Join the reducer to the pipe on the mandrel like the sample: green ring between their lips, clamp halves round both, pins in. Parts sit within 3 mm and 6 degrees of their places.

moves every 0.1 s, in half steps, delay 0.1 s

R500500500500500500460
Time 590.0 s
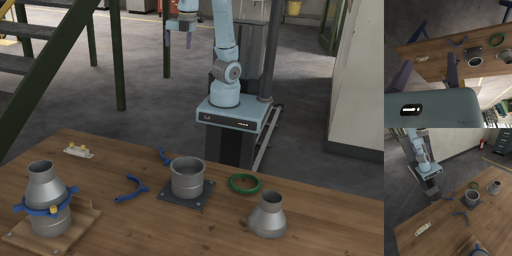C527 R499582570500600500594500466072e531532644

R505506494499504499460
R511518485497510497460
R521538468494522495468
R533558449491536492500
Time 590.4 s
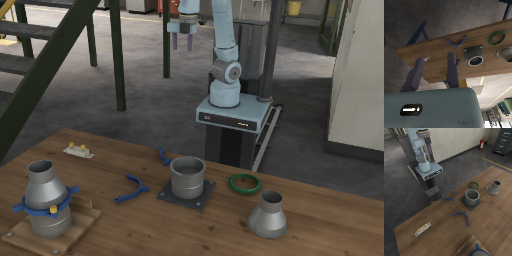C527 R501585567502600499592498460040e530532644

R541572435488546489500
R546582426488552486500
R548582422487554485500
R549580417487556485500
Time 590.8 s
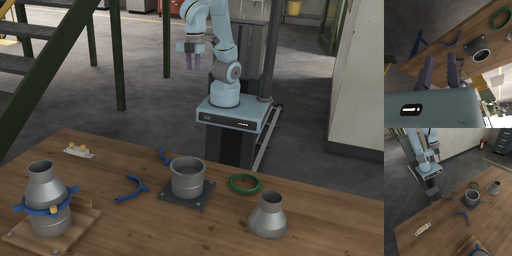C527 R510601553508599489572487432028e527534637

R552570423491554483500
R556566424494556480500
R561560425495556479500
R563554425496556478500
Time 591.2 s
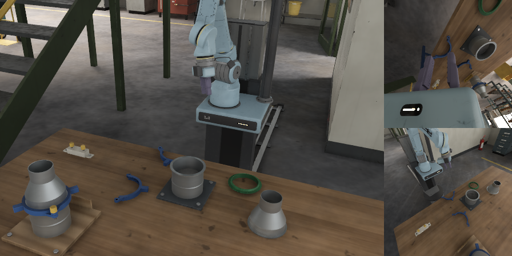C527 R521616536514597479537475410028e523538625

R562552424498558476500
R559554424498558476500
R556558427499556477500
R555564431502554477500
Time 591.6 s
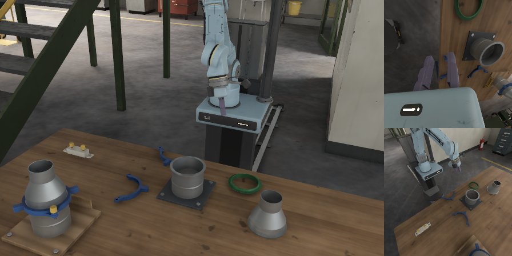C527 R534628520519594470491472404028e525545611

R555570434505554477500
R557578438509556478500e530550429
R557580438509556478500
R555582440509554478500
